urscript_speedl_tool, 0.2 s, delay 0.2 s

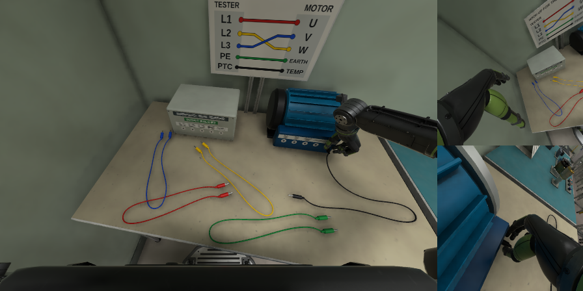R 465 520 396, -17 98 14, 97 19 -17, 21, tips 15 28 124, 24 65 125, 6 65 126, -10 41 64, -22 40 58. L -274 -40 230, 0 100 0, 0 0 -100, 96, tips 15 12 123, 21 -106 124, 4 -106 125, -13 -107 122, -28 -104 102. Base. Head 0 52. Camera 587, 0 79 62, 100 0 0

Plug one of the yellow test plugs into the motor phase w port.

speedl(in_tool([-0.019, -0.208, 0.024, -0.06, -0.08, -0.36]), a=5) # right
rq_move(200) # right
set_thumb([0.000, 0.000, 0.000]) # right
set_index([0.000, 0.000, 0.000]) # right
set_middle([0.000, 0.000, 0.000]) # right
set_ring([0.000, 0.000, 0.000]) # right
set_little([-0.001, -0.001, 0.005]) # right
speedl(in_tool([0.003, 0.004, -0.001, 0.00, 0.00, 0.00]), a=5) # left
rq_move(0) # left
set_thumb([0.000, 0.000, 0.000]) # left
set_index([0.000, 0.000, 0.000]) # left
set_middle([0.000, 0.000, 0.000]) # left
set_ring([0.000, 0.000, 0.000]) # left
set_little([0.000, 0.000, 0.000]) # left
set_base([0.000, 0.000, 0.00])
set_head([0.00, 0.00])
